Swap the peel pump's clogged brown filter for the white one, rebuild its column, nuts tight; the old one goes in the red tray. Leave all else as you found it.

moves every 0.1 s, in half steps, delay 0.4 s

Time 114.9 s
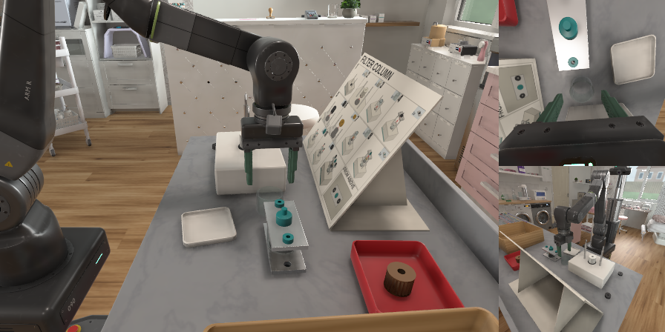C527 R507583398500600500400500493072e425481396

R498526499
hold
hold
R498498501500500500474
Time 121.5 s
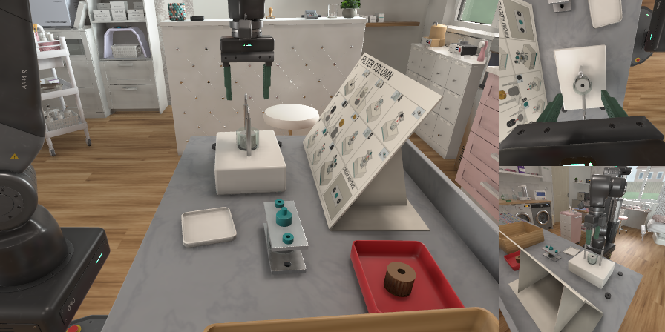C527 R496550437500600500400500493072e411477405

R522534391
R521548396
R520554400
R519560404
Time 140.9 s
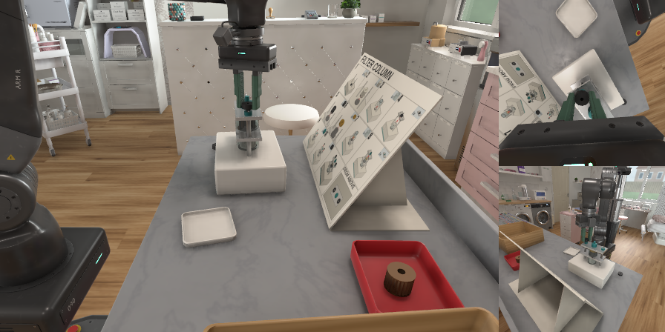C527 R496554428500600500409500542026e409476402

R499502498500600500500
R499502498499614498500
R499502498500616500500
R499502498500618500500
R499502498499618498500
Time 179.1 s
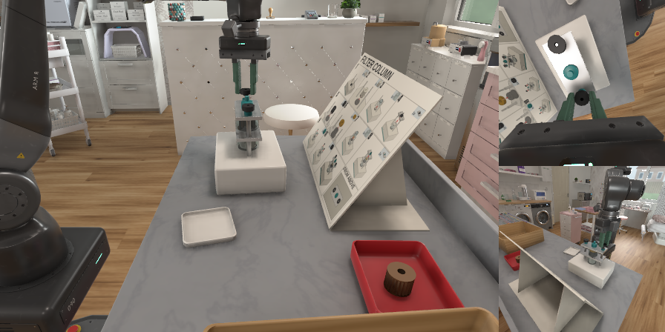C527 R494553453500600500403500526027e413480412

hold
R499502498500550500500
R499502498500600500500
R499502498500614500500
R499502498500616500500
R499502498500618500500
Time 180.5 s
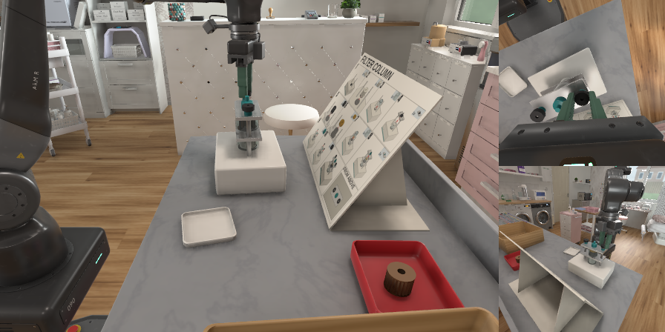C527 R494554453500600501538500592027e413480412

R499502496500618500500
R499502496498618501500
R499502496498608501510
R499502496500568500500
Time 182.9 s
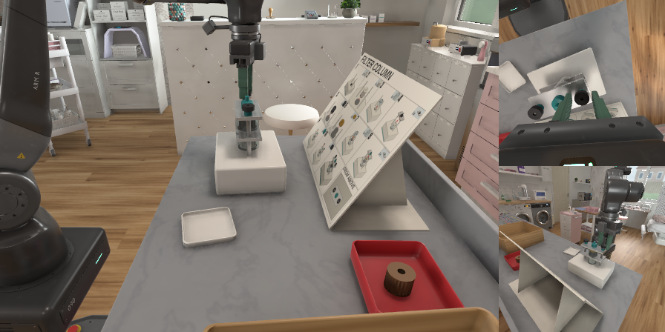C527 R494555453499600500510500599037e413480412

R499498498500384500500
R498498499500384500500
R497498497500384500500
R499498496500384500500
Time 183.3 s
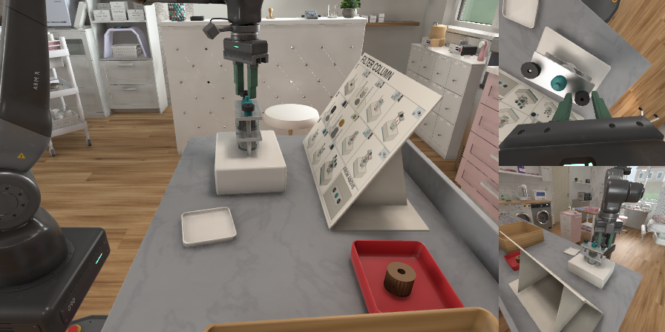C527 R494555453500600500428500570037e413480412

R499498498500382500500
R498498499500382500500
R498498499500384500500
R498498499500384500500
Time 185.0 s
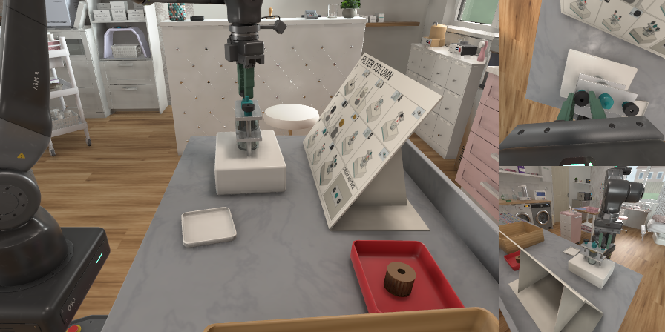C527 R494555453500600500541500409026e413480412

R497498497500618500500
R497498497500618500500
R499498496500618500500
R499498498500618500500
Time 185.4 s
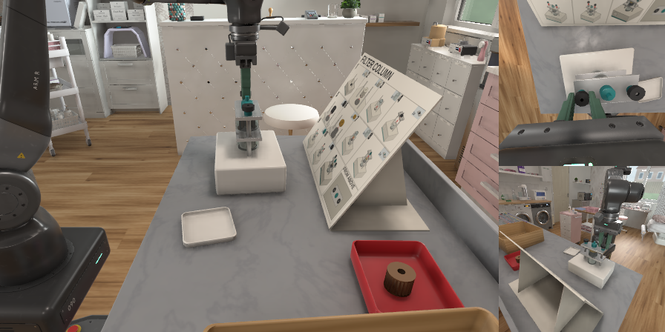C527 R494555453500600500494500400026e413480412

R499498498500616500500
R499498498499616498500
R499498498500616500500
R499498498500616500500
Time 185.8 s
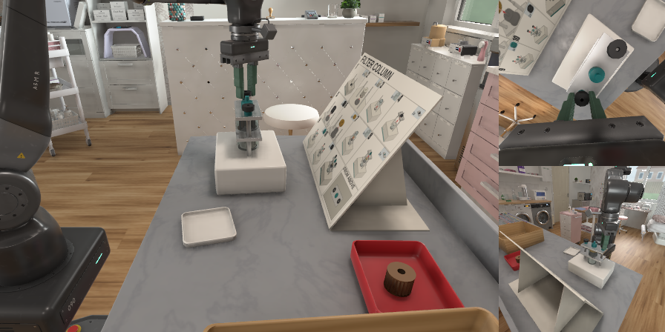C527 R494555453500600500418500443026e413480412

R499498498499618498500
R499498498500618500500
R499498498500616500500
R499498498500616500500
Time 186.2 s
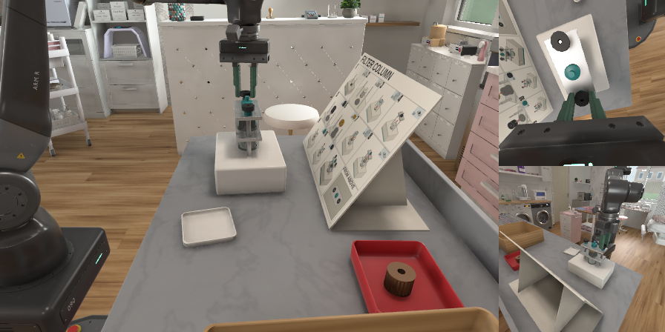C527 R494555453500600500404500528026e413480412

R501498498500616500500
R501498498499616498500
R501498498498618499500
R501498498500618500500
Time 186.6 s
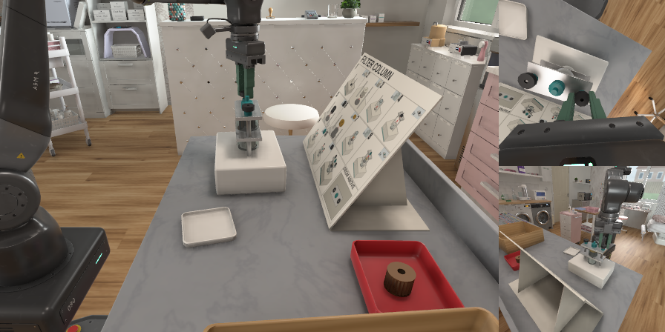C527 R494555453500600500462500593026e413480412

R501498496500616500500
R501498496500616500500
R501498496499616498500
R499498496499616498500
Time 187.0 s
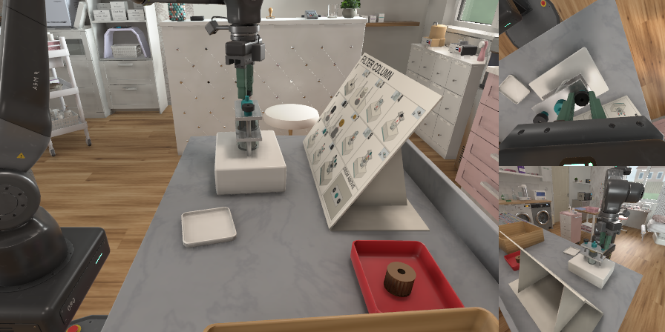C527 R494555453500600500549500587026e413480412

R499498496500618500500
R499498496500618500500
R499498496498608501511
R499498496498566501500
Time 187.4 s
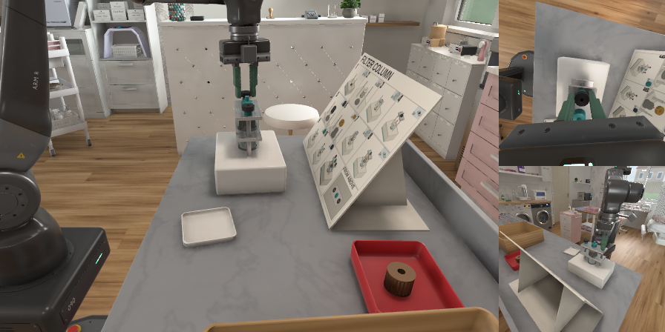C527 R494555454500600501599500517026e413480412

R499498496500522500500
hold
hold
hold
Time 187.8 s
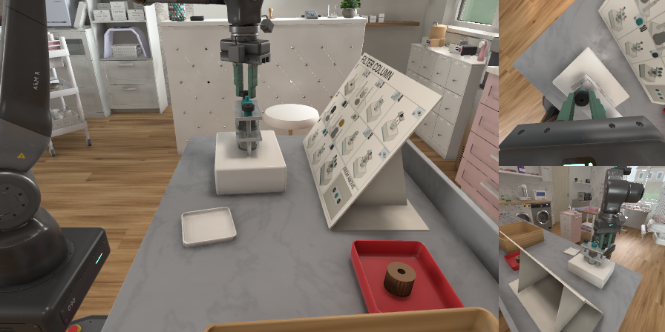C527 R494555453500600500579500439026e413480412

hold
hold
R498498499
hold
hold
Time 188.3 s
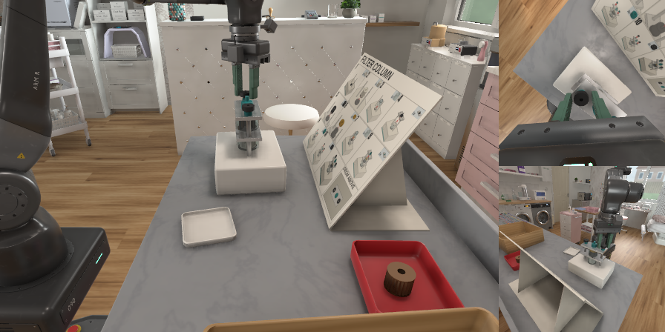C527 R494555453500600500577500436037e413480412

R498498499500452500500
R498498499500402500500
R498498499500384500500
R497498497500384500500
R497498497500384500500
R498498499502382499500
R499500498500382500500
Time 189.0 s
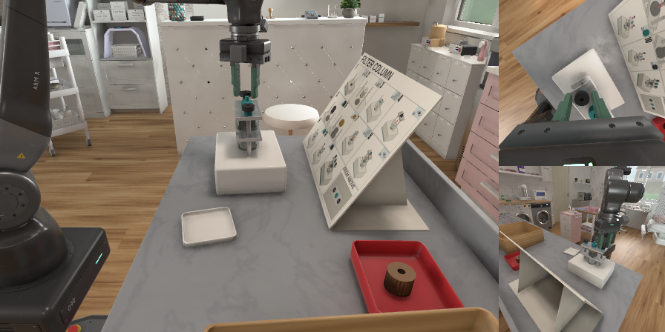C527 R494555453500600500595500468037e413480412

R499500498500384500500
R498498499501384502500
R497498497500384500500
R499498498500384500500
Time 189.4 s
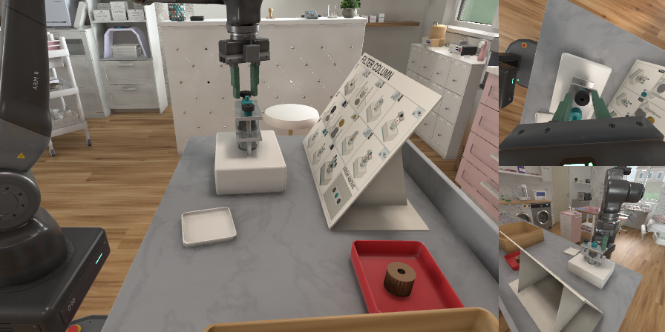C527 R494555453500600500584500555037e413480412

R499498498500384500500
R499498498500384500500
R497498497500384500500
R498498499500384500500
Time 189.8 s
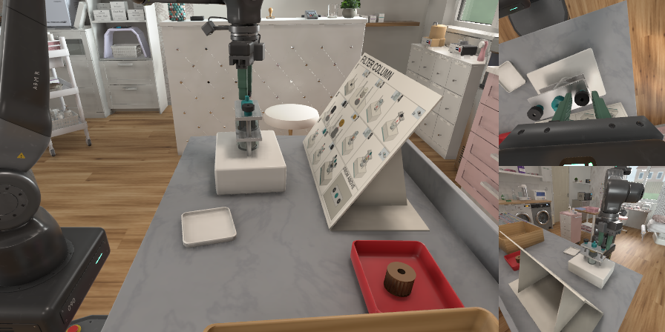C527 R494555453500600500510500600037e413480412

R498498499500382500500
R498498499500382500500
R498498499500384500500
R499498498500384500500
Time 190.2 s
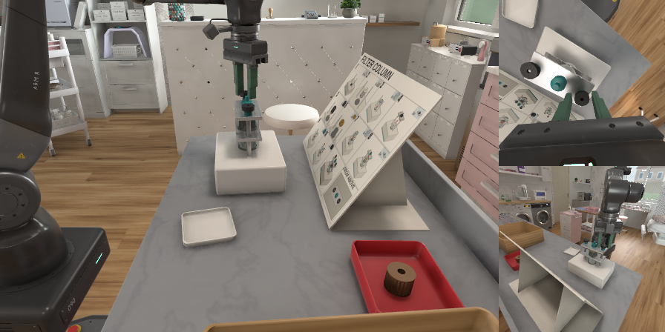C527 R494555453500600500421500562037e413480412

R499500496500384500500
R499500496500384500500
R498498499500384500500
R498498499500384500500
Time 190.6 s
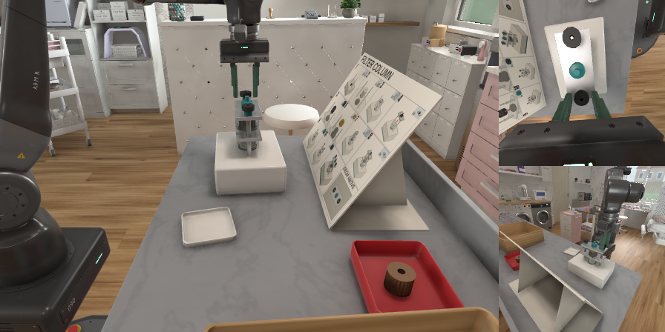C527 R494555453500600500401500488037e413480412

R498498499500384500500
R499498498500382500500
R499498498500390500463
R498498499502434499500
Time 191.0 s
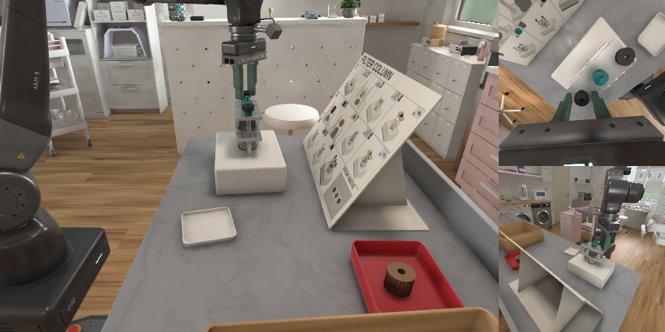C527 R494555453500600500457500410037e413480412

R497498497502478499500
hold
hold
hold
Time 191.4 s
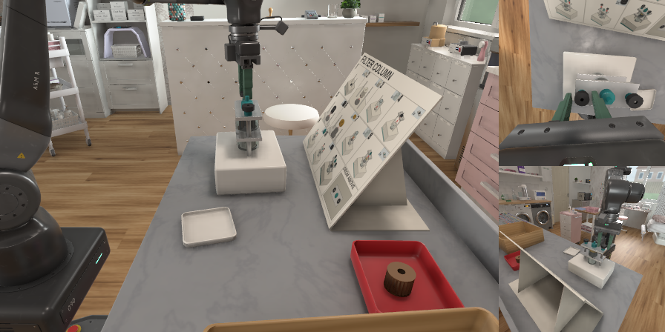C527 R494555453500600500537499407035e413480412

R498498499500550500500
R498498499500600500500
R498498499500616500500
R498498499500616500500
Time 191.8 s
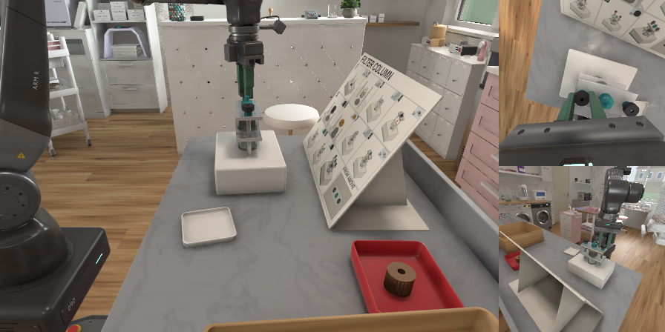C527 R494555453500600500541500409026e413479412

R498498499500616500500
R498498499500616500500
R498498499500618500500
R498498499500618500500
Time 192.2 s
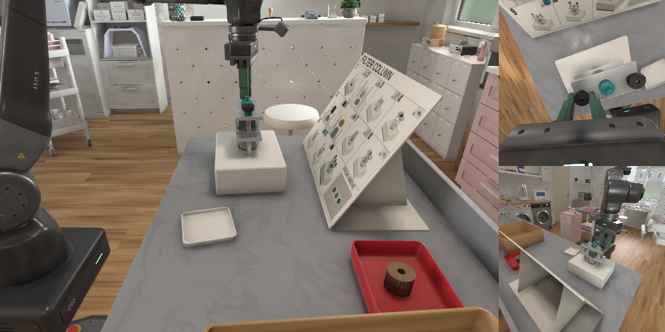C527 R494555453500600500472500404026e413480412

R498498499500616500500
R498498499500616500500
R498498499500616500500
R498498499500616500500
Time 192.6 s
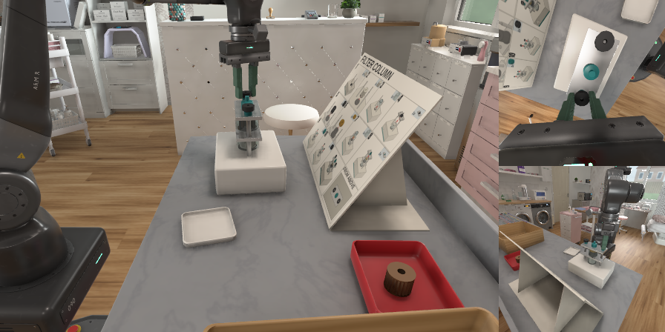C527 R494555453500600500407500463026e413480412

R498498499500618500500
R498498499500618500500
R498498499500616500500
R498498499500616500500
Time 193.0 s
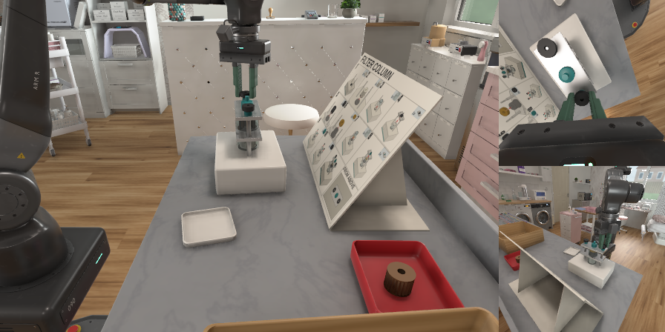C527 R494555453500600500413500549026e413480412

R498498499500616500500
R498498499498616501500
R498498499498618501500
R498498499500618500500
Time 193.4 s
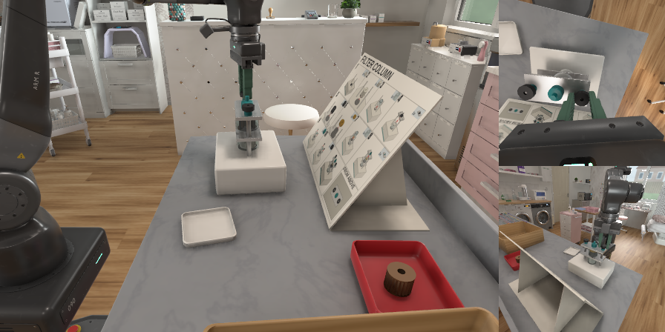C527 R494555453500600501484499599026e413480412

R498498499499616498500
R498498499498616501500
R498498499500616500500
R498498499500616500500
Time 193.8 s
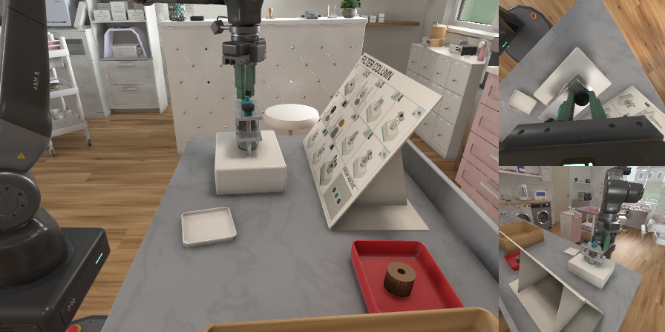C527 R494555453500600501567500574026e413480412

R498498499500616500500
R498498499500610500511
R498498499500568500500
R498498499500522500500
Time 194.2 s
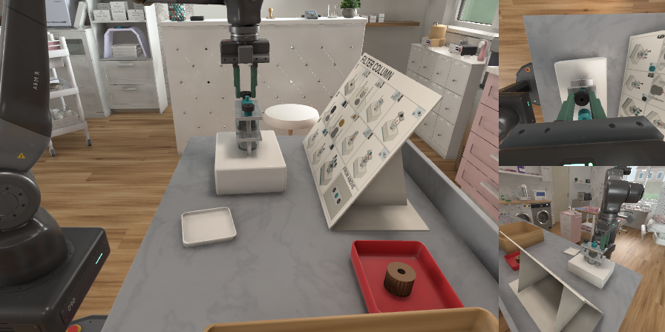C527 R494555453500600500599500483026e413480412

hold
hold
hold
R499498496500450500500
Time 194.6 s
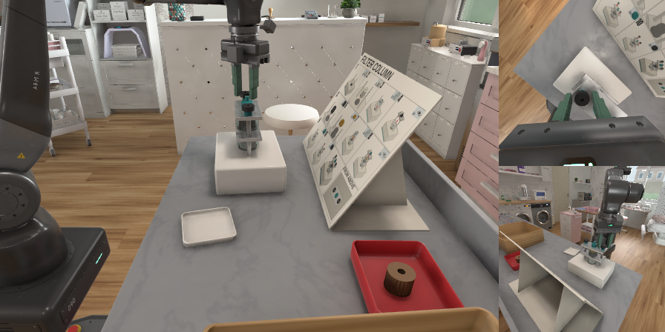C527 R494555453500600500577500436037e413480412

R499498496500400500500
R498498499500386500500
R498498499500384500500
R498498499500382500500
R499498498500384500500
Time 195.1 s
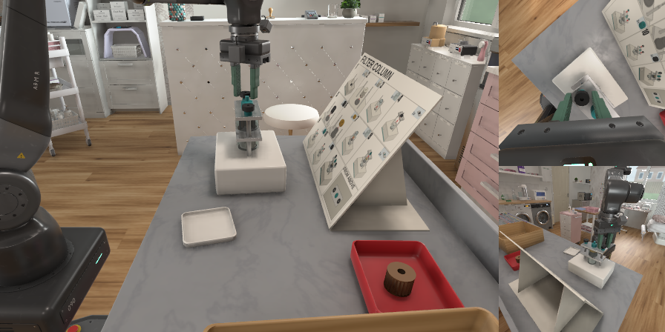C527 R494555453500600500591500458037e413480412

R499498498500384500500
R497500497501384502500
R497500497501384502500
R499498498500384500500
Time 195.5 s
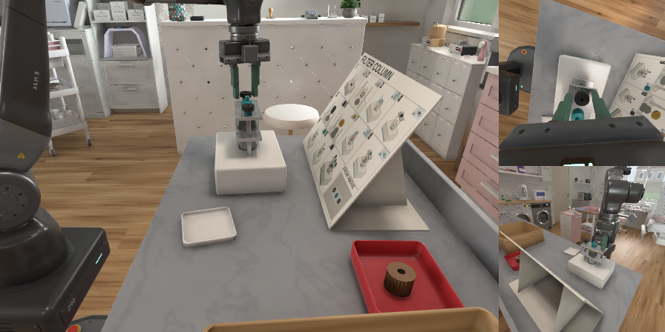C527 R494555453500600500589500545037e413480412

R499498498500382500500
R498498499500382500500
R498498499500384500500
R498498499500384500500
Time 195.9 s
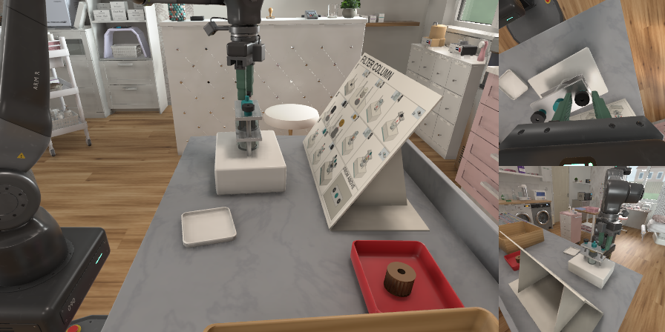C527 R494555453500600500521500598037e413480412

R497498497501384502500
R497498497500384500500
R499498498500384500500
R499498498500384500500
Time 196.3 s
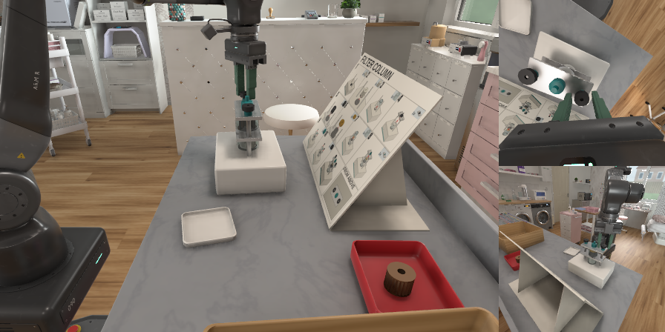C527 R494555453500600500437500577037e413480412

R499500498500384500500
R498498499500384500500
R498498499500382500500
R498498499500382500500
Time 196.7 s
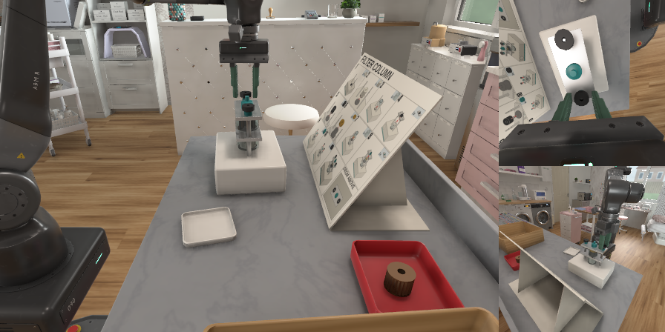C527 R494555453500600500400500499037e413480412

R499498496500384500500
R499498496500384500500
R498498499500384500500
R498498499501392502463
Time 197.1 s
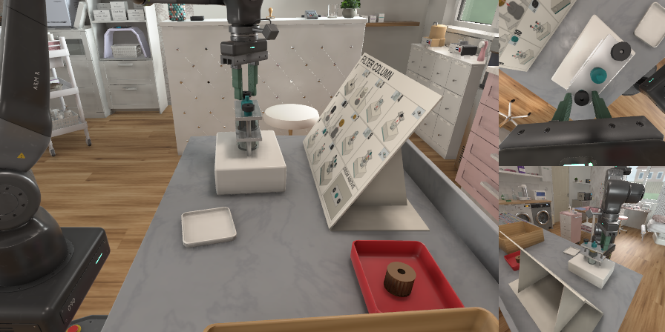C527 R494555453500600499439500421037e413480412

R499498498501434502500
R499498498502478499500
hold
hold
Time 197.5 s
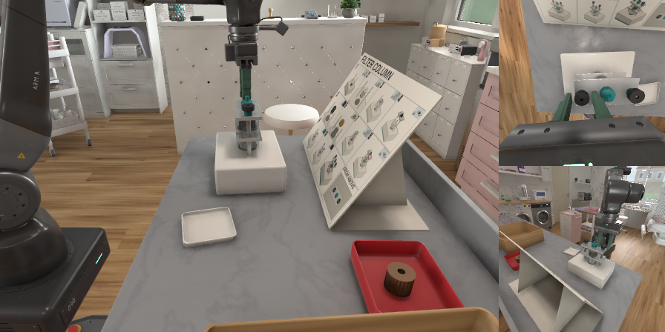C527 R494555453500600499522499403037e413480412

R498500499500500500500
hold
hold
R498500499500550500500
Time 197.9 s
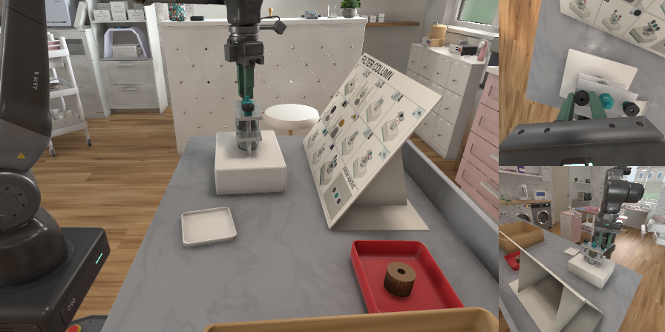C527 R494555453500600500541500409027e413480412

R498500499500600500500
R498500499500614500500
R498500499500616500500
R498500499500618500500
R498500499500616500500
R498500499500616500500
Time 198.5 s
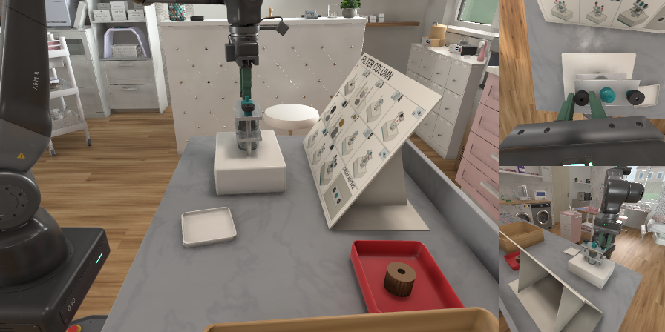C527 R494555453500600500504500400027e413480412

R498500499500616500500
R498500499500616500500
R498500499500618500500
R498500499500618500500
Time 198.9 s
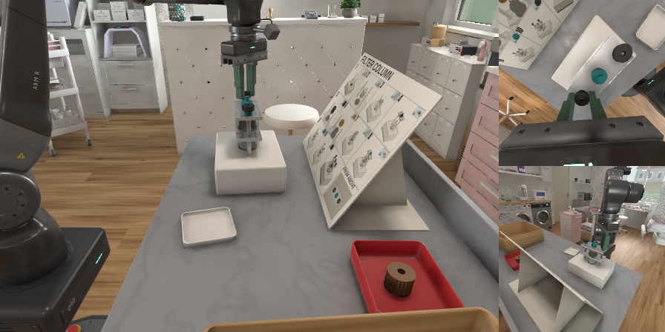C527 R494555453500600500418500443027e413480412

R498500499500616500500
R498500499500616500500
R498500499500616500500
R498500499500616500500
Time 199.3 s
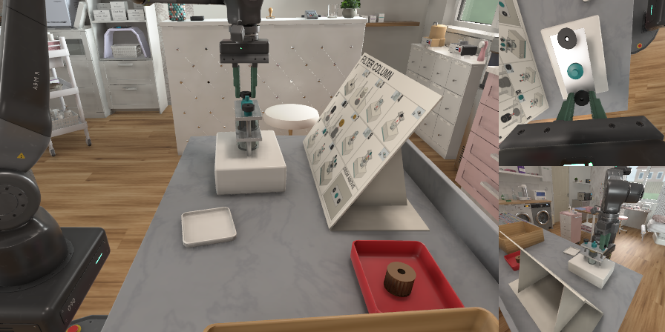C527 R494555453500600500402500517027e413480412

R498500499500618500500
R498500499500618500500
R498500499500616500500
R498500499500616500500
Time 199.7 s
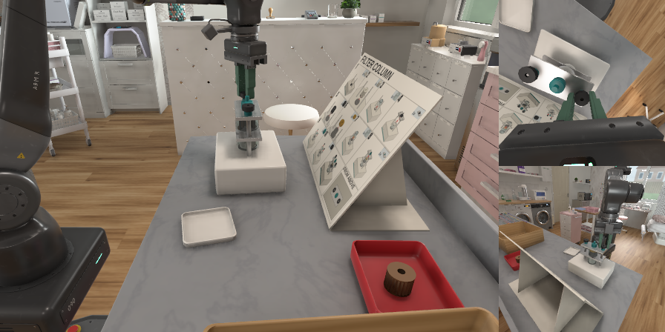C527 R494555453500600500452500588027e413480412

R498500499500616500500
R498500499500616500500
R498500499500616500500
R498500499500618500500
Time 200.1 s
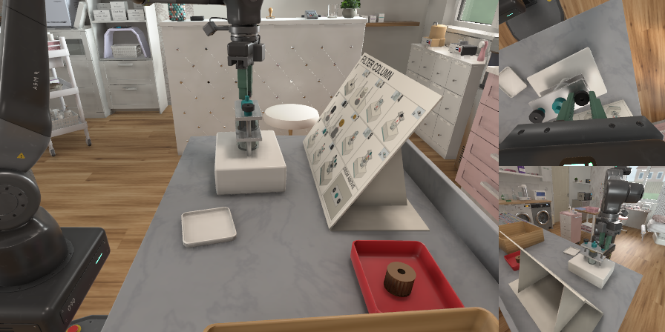C527 R494555453500600500539500592027e413480412

R498500499500618500500
R498500499500616500500
R498500499500608500510
R498500499500568500500
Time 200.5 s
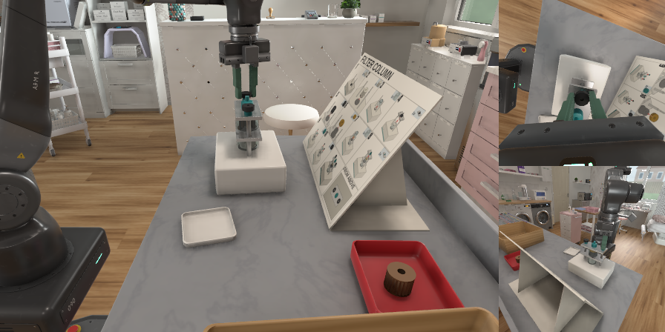C527 R494555453500600500599500517027e413480412

hold
hold
hold
hold
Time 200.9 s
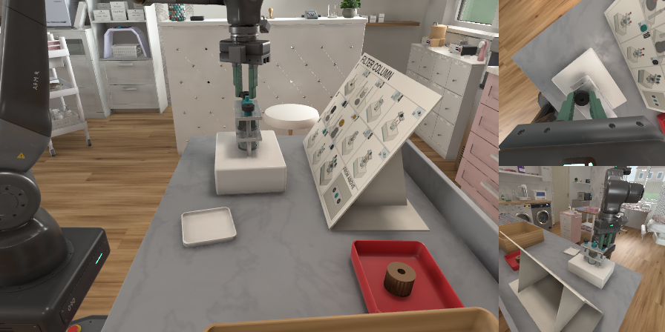C527 R494555453500600500583500444027e413480412

hold
R499498496500450500500
R499498496500400500500
R498498499500386500500
R498498499500384500500
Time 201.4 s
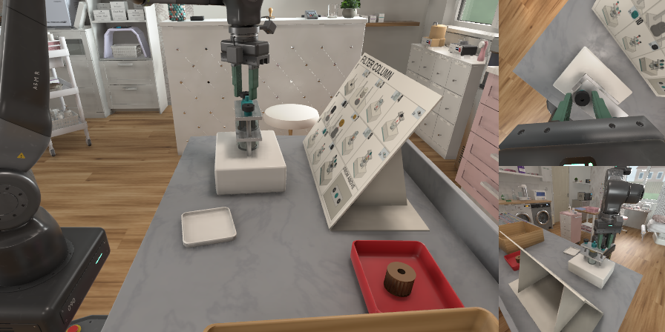C527 R494556453500600500577500436037e413480412

R498498499500384500500
R499498498500384500500
R499498498501384502500
R497498497501384502500
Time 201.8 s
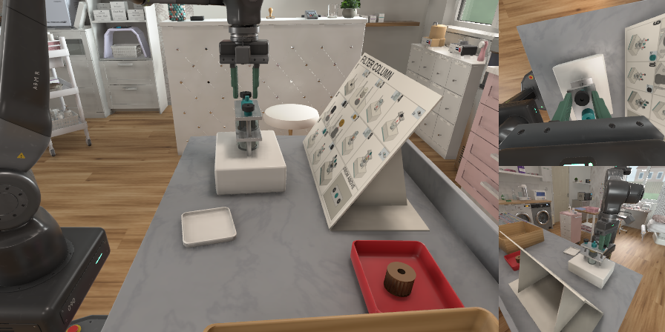C527 R494556453500600500600500501037e413480412

R497498497500382500500
R498498499500382500500
R499498498500384500500
R499498498500384500500
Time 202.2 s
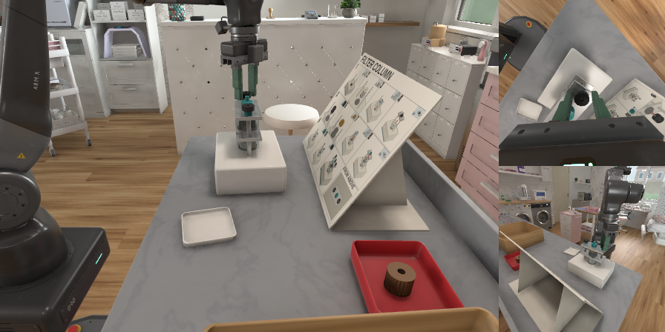C527 R494556453500600500562500579037e413480412

R498498499500384500500
R498498499500384500500
R499498498500384500500
R499498496500384500500
